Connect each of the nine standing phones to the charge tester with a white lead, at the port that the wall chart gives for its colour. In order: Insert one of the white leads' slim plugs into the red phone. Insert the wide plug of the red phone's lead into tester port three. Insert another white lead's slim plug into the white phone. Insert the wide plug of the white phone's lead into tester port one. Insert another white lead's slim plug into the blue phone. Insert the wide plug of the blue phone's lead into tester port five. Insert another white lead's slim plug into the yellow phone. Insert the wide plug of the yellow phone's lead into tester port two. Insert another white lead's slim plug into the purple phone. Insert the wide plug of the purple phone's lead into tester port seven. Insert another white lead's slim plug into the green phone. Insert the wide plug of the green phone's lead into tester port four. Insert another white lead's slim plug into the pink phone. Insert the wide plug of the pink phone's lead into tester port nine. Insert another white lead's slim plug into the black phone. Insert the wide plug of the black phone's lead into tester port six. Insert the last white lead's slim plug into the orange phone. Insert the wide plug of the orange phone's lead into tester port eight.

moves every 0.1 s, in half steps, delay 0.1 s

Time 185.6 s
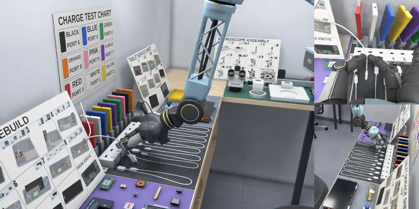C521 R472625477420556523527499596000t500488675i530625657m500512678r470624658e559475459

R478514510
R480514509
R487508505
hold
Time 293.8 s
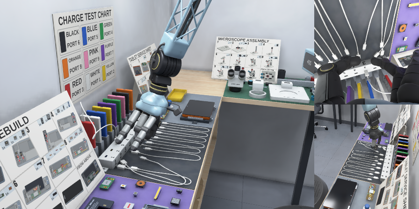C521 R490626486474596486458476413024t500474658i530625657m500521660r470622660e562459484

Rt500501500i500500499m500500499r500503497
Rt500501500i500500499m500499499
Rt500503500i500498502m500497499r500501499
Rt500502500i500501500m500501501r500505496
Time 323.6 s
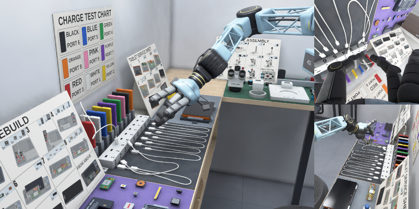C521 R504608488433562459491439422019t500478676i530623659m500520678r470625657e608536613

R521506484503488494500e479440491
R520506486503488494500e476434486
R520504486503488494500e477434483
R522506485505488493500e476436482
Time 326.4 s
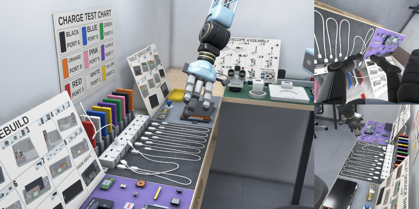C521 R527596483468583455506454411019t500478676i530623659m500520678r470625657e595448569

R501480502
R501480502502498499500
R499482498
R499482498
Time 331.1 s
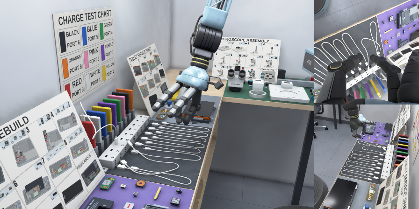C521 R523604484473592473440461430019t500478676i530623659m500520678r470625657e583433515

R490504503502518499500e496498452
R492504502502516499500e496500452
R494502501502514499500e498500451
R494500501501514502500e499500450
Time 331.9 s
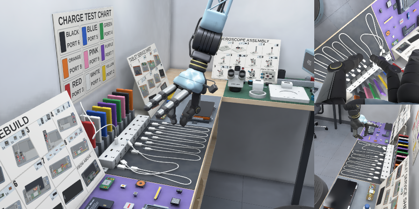C521 R520606485469593480425463445019t500478676i530623659m500520678r470625657e582433496

R495496498502508503500e505502451
R495494498502506503500
R495492498501506506500e507502452
R494492501501504506500e508502449
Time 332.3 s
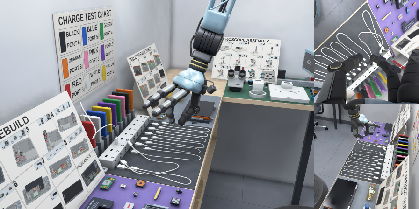C521 R519605484465592482423461449019t500478676i530623659m500520678r470625657e583433487

R495492498501502506500e508504454
R495492498501502506500e509502458
R493490499501504506500e510502460
R493488499502502508500e511502462
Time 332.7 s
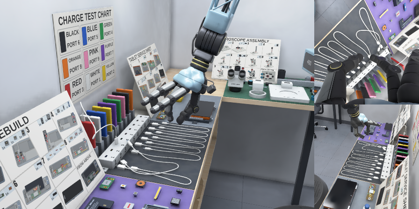C521 R517603484461591483424458451019t500478676i530623659m500520678r470625657e585434478

R495488498502500508500e512502464
R495488498502500508500e512502464
R493488499502500508500e511502466
R493486499501500506500e510502469
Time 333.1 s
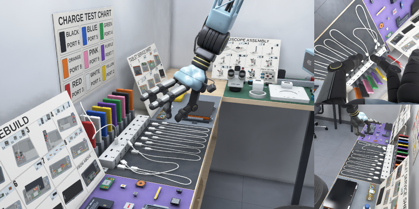C521 R516601484456589485425455451019t500478676i530623659m500520678r470625657e587434470

R493486499501500506500
R493486499502500508500
R495488498502500508500e510502474
R496488500501502506500e511502475
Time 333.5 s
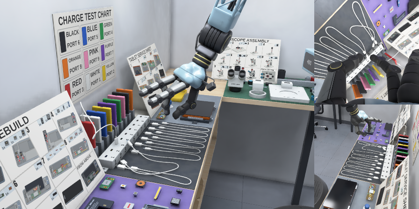C521 R514598484452586486428451451019t500478676i530623659m500520678r470625657e589434465

R496490500500500504500e509502479
R494490501500500504500
R495490498503500505500
R496492500502500503500
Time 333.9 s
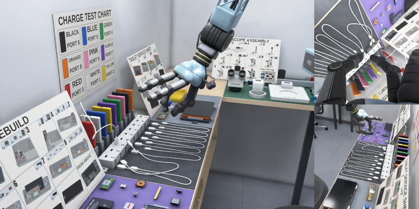C521 R513595484448584486430449451019t500478676i530623659m500520678r470625657e591434461

R497494499500500504500
R497494502
Re505502488
hold
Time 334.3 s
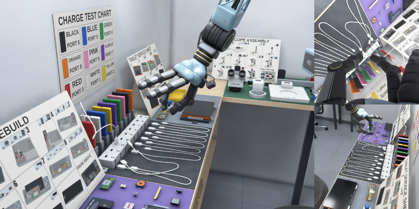C521 R512594484446583487431447450019t500478676i530623659m500520678r470625657e592434459

hold
hold
R500498500
hold
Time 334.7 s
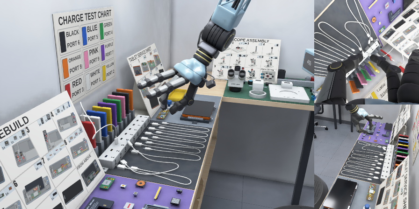C521 R512593484446583487431447450019t500478676i530623659m500520678r470625657e593435458

hold
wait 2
R500502500
R500504500
R499508503
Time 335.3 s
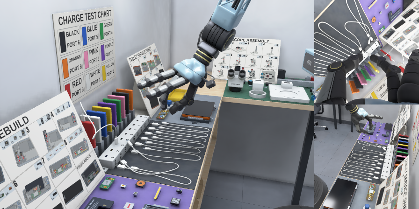C521 R512594484446583487431447450019t500478676i530623659m500520678r470625657e593435458

R498510504501500502500
R498512505e488518479
R498514505501502502500e488522475
R497516506e486526476
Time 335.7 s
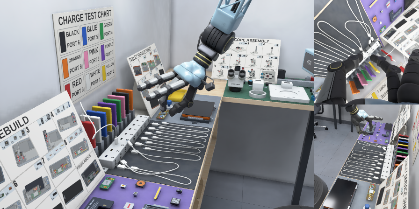C521 R512596485445583487431447450019t500478676i530623659m500520678r470625657e591437456

R496520509499502503500e485530474
R496520509e484532472
R497520511502500503500e482536469
R495520512503500505500e482540464
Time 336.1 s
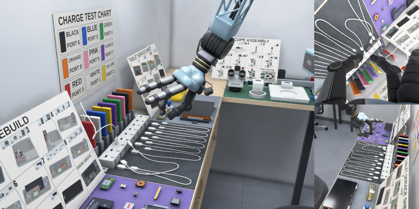C521 R511600486444582488432446451019t500478676i530623659m500520678r470625657e588443451

R494522515501502506500e481544462
R493522513501500506500e483548461
R493520516503500505500e485550460
R493520516504500507500e485552458
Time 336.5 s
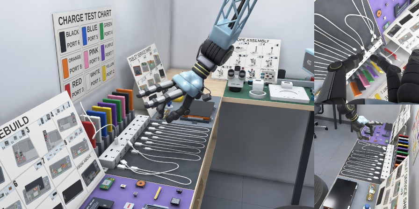C521 R509605489441580489434444450019t500478676i530623659m500520678r470625657e584452443

R491518517504500507500e487556457
R490516515504498507500e489560456
R488512516503498510500e491562455
R488510516504496511500e492562457
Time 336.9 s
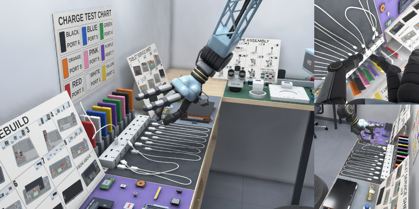C521 R507608493437577490437442448019t500478676i530623659m500520678r470625657e581463435

R487508514506496510500e494562457
R487506514506496510500e497564458
R488504511506494510500e498568460
R489500509506494510500e502564462
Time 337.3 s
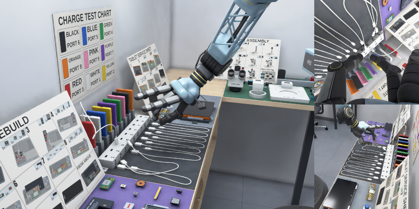C521 R504610496432573491443440444019t500478676i530623659m500520678r470625657e579476426

R488498507504494511500e503562464
R488498507504492511500e501564465
R487496505507492512500e505562468
R488494502506492510500e507556468
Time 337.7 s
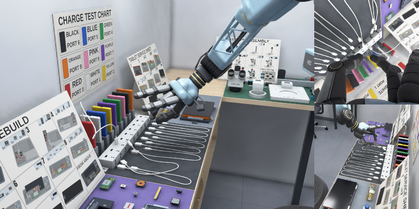C521 R501609497427568490451438439019t500478676i530623659m500520678r470625657e580489419

R491492500506492510500e507554475
R488492500506492510500e509552474
R489492497505492509500e510550476
R491492496504492507500e509544479
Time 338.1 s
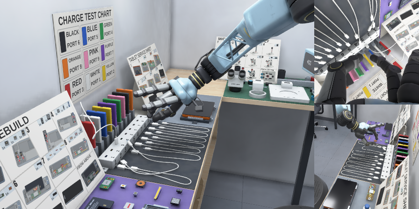C521 R499607497424564488459438433019t500478676i530623659m500520678r470625657e581501413

R494492497504494507500e509538483
R494492497502494508500e507534484
R495494496501494506500e504534491
R496496498503496505500
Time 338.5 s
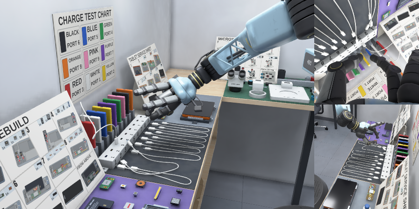C521 R497606496421560486465438430019t500478676i530623659m500520678r470625657e583509409

R496496498502496503500
R498496497502496503500e502516496
hold
R500500500
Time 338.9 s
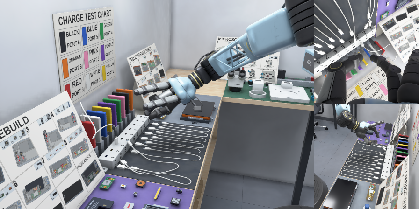C521 R497605496420559485468438428019t500478676i530623659m500520678r470625657e584513408

hold
hold
hold
R489526501m500499500
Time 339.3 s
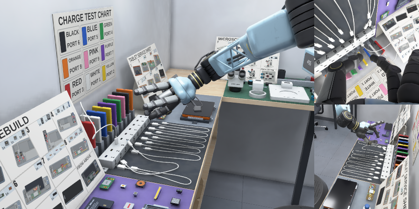C521 R497605496420558485469438428019t500478676i530623659m500520678r470625657e584514408

R477550504t500501500e482542513
R472562507e480554514
R473562506e479548516
R473562506e481546515
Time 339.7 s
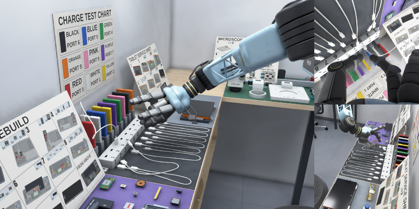C521 R492615496420558485469438428017t500479676i530623659m500519678r470625657e581521410

R473562506
R473564506e486552515
R476562507e485548518
R485540506e491534512
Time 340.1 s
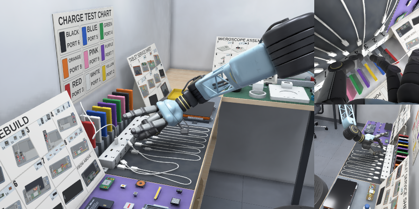C521 R486629497420558485469438428017t500479676i530623659m500519678r470625657e577531413

hold
hold
hold
hold
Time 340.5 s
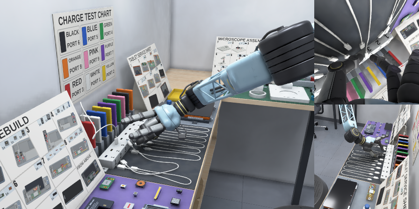C521 R485632498420558485469438428017t500479676i530623659m500519678r470625657e576535415

hold
R497504502498492504500
R490508503497484506500
R488512507497480506500
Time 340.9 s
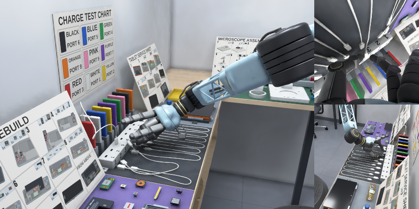C521 R484633498420557481472437427017t500479676i530623659m500519678r470625657e575536416

R488510507497482506500
R485510502497488506500
R482510496
R485510494
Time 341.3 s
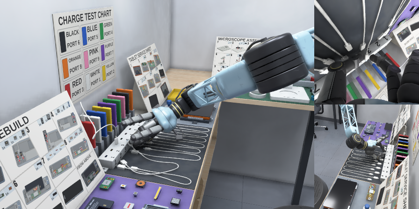C521 R481635498420553472483435426017t500479676i530623659m500519678r470625657e570542422

R489508497
R495504498
hold
hold
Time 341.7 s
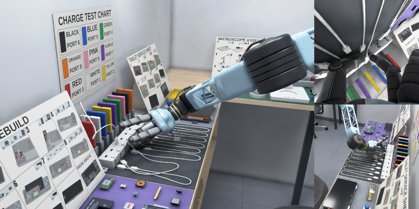C521 R479636498420553472483435426016t500480675i530623659m500519678r470625657e570543423

Rt500498501
Rt500500501m500498500
R494502501t500504501m500495500
Rt500504500m500495500
Rt500504500m500495500
Rt500504498i500501499m500493497r500499501
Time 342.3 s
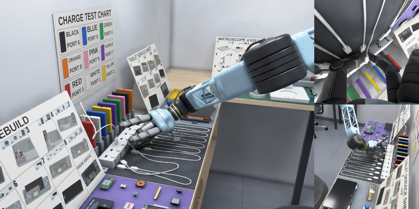C521 R479636498420553472482435426011t500482676i530623659m500516679r470625657e570543423

Rt500513495i500498501m500479490r500494505
Rt500522490i500495504m500467482r500493506
R493498499t500524488i500492506m500464479r500493506
Rt500524488i500493505m500465480r500492506
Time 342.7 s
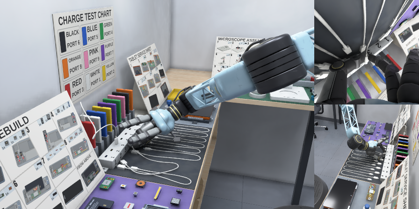C521 R479637498420553472482435426007t500483675i530618663m500513677r470621660e569543423

Ri500495503r500492506
Rt500523489i500499501r500492506
R496492500r500492505e504504495
R497486499i500503498r500492505
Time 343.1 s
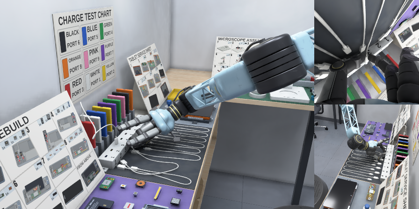C521 R479637498420553472482435426006t500484675i530605672m500513677r470612667e569543423

R502476499r500492505
R506468499r500492504
R512460498t500521490i500501499m500468482
R515460494t500516494i500500499m500475488r500494503
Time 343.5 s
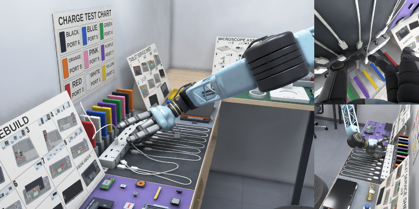C521 R480632497420553472483435426006t500484675i530606672m500513677r470602673e570541422

R511474496t500510496m500483493r500493503
R504490500m500484493
Rt500510496i500505497r500496501
Rr500499500
